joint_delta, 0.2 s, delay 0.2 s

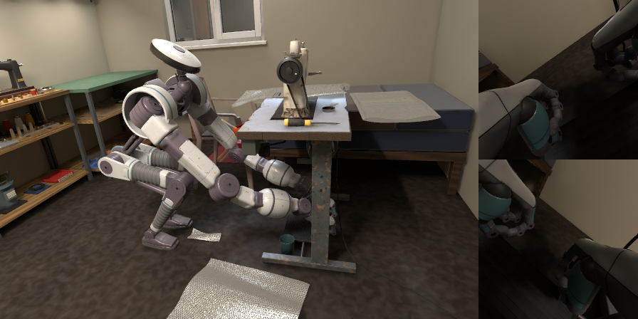R joints 87 3 -64 41 1 -30 54, 948 63 54, 14 1 -99, 97 21 14, 0, tips 19 51 129, 30 62 132, 9 55 82. L joints 74 18 -33 54 9 -30 29, 947 240 55, 14 1 -99, -99 -1 -14, 0, tips 21 -49 130, 33 -60 132, 9 -55 81. Torso joints 15. Base. Camera 953 -1391 1132, -28 88 -39, 96 27 -8

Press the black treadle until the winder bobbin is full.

R496502499496500498500501t504497502i500504502m500501496 L498500498494501500499500t502502502i496494503m500499501 B500500500
